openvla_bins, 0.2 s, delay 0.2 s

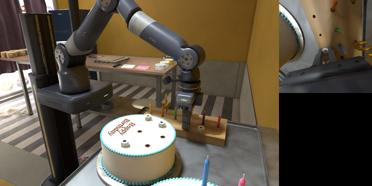R 158 103 651, 2 94 34, 43 -32 84, 19. Base. Camera 378, -2 -94 -35

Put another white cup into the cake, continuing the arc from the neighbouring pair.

127 110 120 128 128 128 38 128 128 128
